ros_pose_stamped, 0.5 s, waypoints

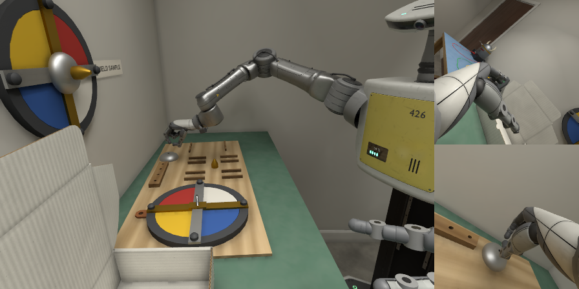R 658 -603 90, 40 -27 -88, 80 -37 48, 0, tips 18 40 122, 19 62 124, 6 47 80, -11 43 71. L 538 296 250, 81 -59 2, -58 -81 -9, 104, tips 9 10 133, 25 -112 135, 6 -113 135, -11 -113 131. Base. Camera 747 447 452, -26 -90 -34, -96 29 -4
right_pose: {position: {x: 0.6585, y: -0.6030, z: 0.0900}, orientation: {x: 0.821, y: 0.515, z: 0.102, w: 0.226}}
right_gripper: {position: 0.0000}
right_thumb: {thumb_x: 0.0179, thumb_y: 0.0401, thumb_z: 0.1221}
right_index: {index_x: 0.0193, index_y: 0.0616, index_z: 0.1240}
right_middle: {middle_x: 0.0063, middle_y: 0.0466, middle_z: 0.0797}
right_ring: {ring_x: -0.0106, ring_y: 0.0435, ring_z: 0.0714}
left_pose: {position: {x: 0.5375, y: 0.2956, z: 0.2498}, orientation: {x: 0.654, y: -0.246, z: 0.689, w: 0.190}}
left_gripper: {position: 0.1037}
left_thumb: {thumb_x: 0.0088, thumb_y: 0.0099, thumb_z: 0.1331}
left_index: {index_x: 0.0249, index_y: -0.1125, index_z: 0.1348}
left_middle: {middle_x: 0.0065, middle_y: -0.1125, middle_z: 0.1353}
left_ring: {ring_x: -0.0114, ring_y: -0.1132, ring_z: 0.1313}
base: {forward: 0.0000, left: 0.0000, turn_left: 0.000}

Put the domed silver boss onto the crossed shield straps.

right_pose: {position: {x: 0.6626, y: -0.6230, z: 0.0907}, orientation: {x: 0.809, y: 0.527, z: 0.098, w: 0.240}}
right_thumb: {thumb_x: 0.0178, thumb_y: 0.0403, thumb_z: 0.1220}
right_index: {index_x: 0.0192, index_y: 0.0613, index_z: 0.1239}
right_middle: {middle_x: 0.0062, middle_y: 0.0468, middle_z: 0.0800}
right_ring: {ring_x: -0.0106, ring_y: 0.0435, ring_z: 0.0721}
left_pose: {position: {x: 0.5377, y: 0.2962, z: 0.2497}, orientation: {x: 0.654, y: -0.246, z: 0.690, w: 0.190}}
base: {forward: 0.0000, left: -0.0001, turn_left: 0.000}
